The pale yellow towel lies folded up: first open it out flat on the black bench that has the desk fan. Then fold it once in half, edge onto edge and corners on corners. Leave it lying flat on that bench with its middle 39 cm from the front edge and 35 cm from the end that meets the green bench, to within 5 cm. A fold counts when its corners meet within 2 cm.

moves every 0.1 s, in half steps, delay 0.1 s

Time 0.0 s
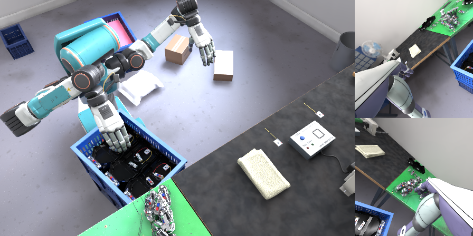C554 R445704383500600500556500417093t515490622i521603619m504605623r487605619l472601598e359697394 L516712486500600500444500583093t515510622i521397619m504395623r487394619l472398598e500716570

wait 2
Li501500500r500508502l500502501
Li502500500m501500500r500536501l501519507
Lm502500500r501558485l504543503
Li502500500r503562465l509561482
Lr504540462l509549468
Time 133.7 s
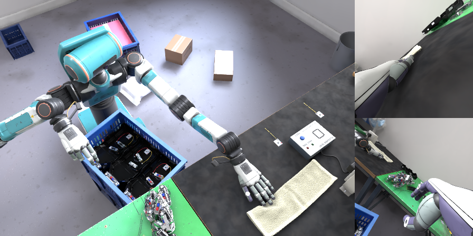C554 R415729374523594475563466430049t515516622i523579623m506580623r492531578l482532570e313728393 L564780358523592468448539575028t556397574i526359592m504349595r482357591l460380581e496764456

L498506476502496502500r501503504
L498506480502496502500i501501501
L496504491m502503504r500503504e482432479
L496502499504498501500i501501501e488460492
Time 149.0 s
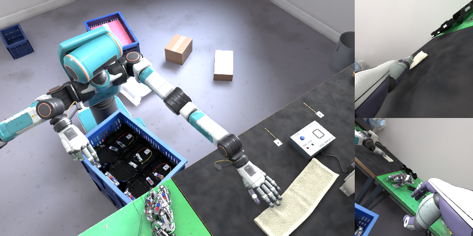C554 R415729374523594475563466430049t515516622i523579623m506580623r492531578l482532570e314728392 L568773353525590464442544569026t556397574i527360593m505351597r483359593l460380581e493746452

hold
Le493480495
Le500500498
hold
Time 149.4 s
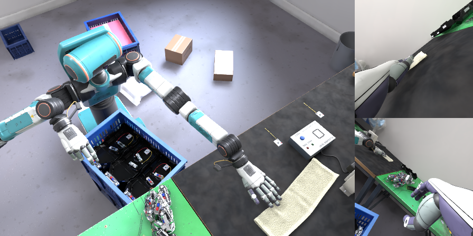C554 R414730375523594475563466430049t515516622i523579623m506580623r492531578l482532570e313728393 L567773353525590464442544569026t556397574i527360593m504351597r482359593l460380581e492745452

Rt500497500i500503500m500502500 L503498504
Rt500494500i500506500m500506500 L497486507e521550516
Rt500491500i500509500m500509500 L490482514
Rt500489500i500510499m500511500 L490484522
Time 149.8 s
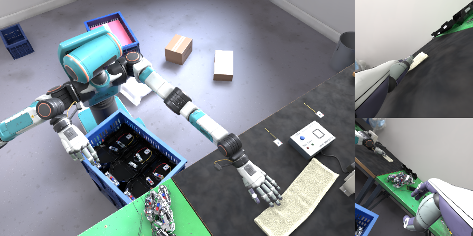C554 R415729374523594475563466430057t515512622i523583623m506583623r492531578l482532570e314728392 L567771354525590464442544568026t556397574i527360593m504351597r482359593l460380581e496755455

Rt500489500i500511498m500511499 L476460533
R496498501t500489501i500510498m500511500 L466444545
Rt500489500i500510497m500511500 L460444558
Rt500490500i500509497m500510500 L453444567502500502500
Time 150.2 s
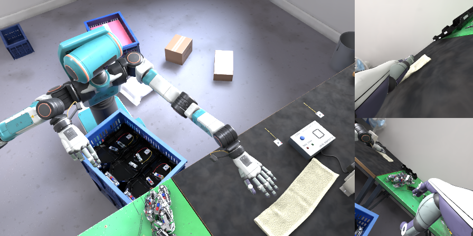C554 R415729374523594475563466430083t515498622i524597621m506597623r492531578l482532570e313728392 L562762362526590464442544568026t556397574i527360593m504351597r482359593l460380581e502767463

Ri500506498 L449450578
L446456585504500501500
R500498502 L446464585505500503500
R498498500 L444466583505500503500
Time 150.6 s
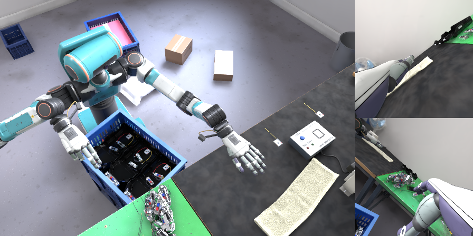C554 R415729374523594475563466430093t515490622i524604619m506605623r492531578l482532570e314728392 L551752380526590466441543569026t556397574i527360593m504351597r482359593l460380581e507775473

R498498500 L442464584505500503500
L444464585505498503500
L444466585505498503500
L444466585505500503500
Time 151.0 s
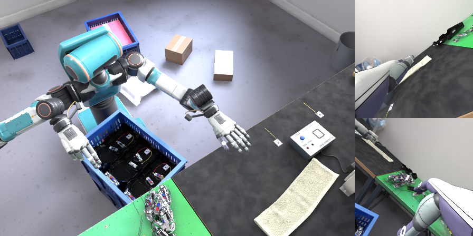C554 R415729374523594475563466430093t515490622i524604619m506605623r492531578l482532570e313728392 L538745399525591468440540569026t556397574i527360593m504351597r482359593l460380581e510778480

L445464587507500503500
L447462589e525472534
L447462587504498501500e537454556
L446464585505498503500e541438570
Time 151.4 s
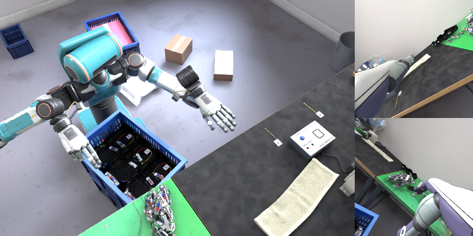C554 R415729374523594475563466430093t515490622i524604619m506605623r492531578l482532570e313728392 L526738418524592471439538569026t556397574i527360593m504351597r482359593l460380581e516773489

L446464581505500503500e540422586
L449466578505500503500e534416595
L461474564e520432578
R500500500 L475482541503500504500e511458549
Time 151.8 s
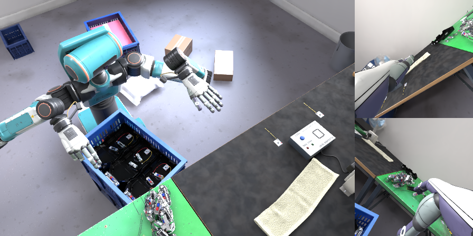C554 R415729374523594475563466430093t515490622i524604619m506605623r492531578l482532570e313728392 L515731436524593474438536570026t556397574i527360593m504351597r482359593l460380581e523757507

L486490521e505476526
hold
R502500500 L502498502
R502500500
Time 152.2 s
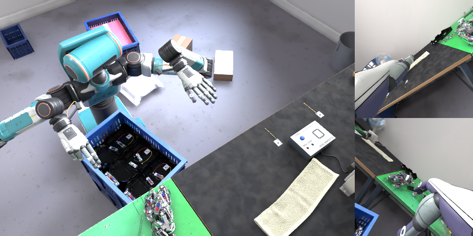C554 R415729374523594475563466430093t515490622i524604619m506605623r492531578l482532570e313728393 L512730440523594475437534570026t556397574i527360593m504351597r482359593l460380581e523754510

hold
hold
hold
hold
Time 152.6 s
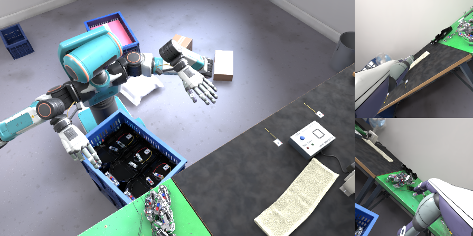C554 R415729374523594475563466430093t515490622i524604619m506605623r492531578l482532570e314728392 L512730440523594475437534570026t556397574i527360593m504351597r482359593l460380581e523754510

hold
hold
hold
hold
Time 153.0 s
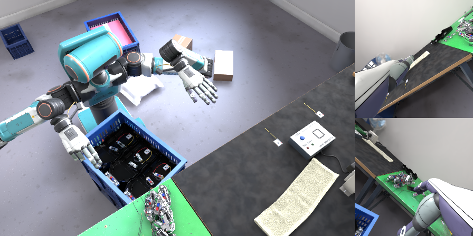C554 R415729375523594475563466430093t515490622i524604619m506605623r492531578l482532570e314728392 L513729441523594475437534570026t556397574i527360593m504351597r482359593l460380581e523754511

hold
L498498498
hold
hold
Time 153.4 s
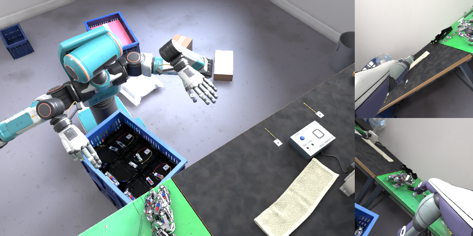C554 R415729374523594475563466430093t515490622i524604619m506605623r492531578l482532570e313728392 L512729440523594475437534570026t556397574i527360593m504351597r482359593l460380581e523754510

hold
hold
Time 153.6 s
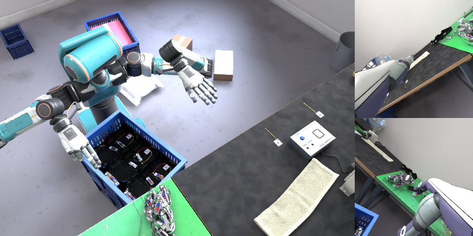C554 R415729374523594475563466430093t515490622i524604619m506605623r492531578l482532570e313728392 L512729440523594475437534570026t556397574i527360593m504351597r482359593l460380581e523754510

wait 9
R500498502 L499498504
R502498502
R502498502
hold
hold
R500500500
done
